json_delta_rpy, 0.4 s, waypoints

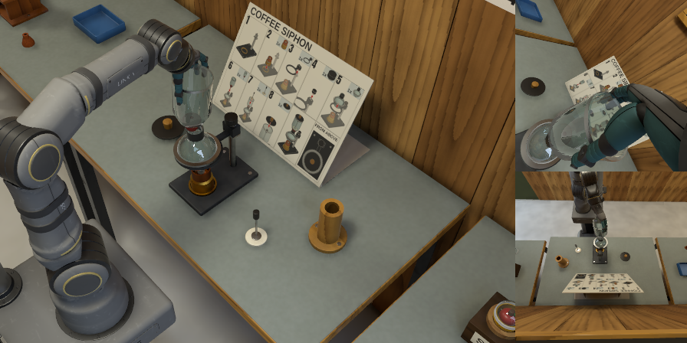R 448 162 340, 1 -1 -100, 90 43 0, 81, tips 13 -9 103, 19 86 104, 3 86 105. Base. Camera -95 -635 1178, 44 48 -76, 74 -68 0

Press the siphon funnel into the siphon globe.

{"arm": {"position": {"x": -0.4, "y": -0.2, "z": -17.3}, "rotation": {"roll": 0.0, "pitch": 0.1, "yaw": 0.0}, "grip": 0.83, "thumb": {"thumb_x": -2.0, "thumb_y": 11.0, "thumb_z": 2.0}, "index": {"index_x": -1.5, "index_y": -14.4, "index_z": 2.6}, "middle": {"middle_x": 1.0, "middle_y": -9.3, "middle_z": 0.5}}, "base": {"forward": -0.2, "left": -0.1, "turn_left": 0.0}}
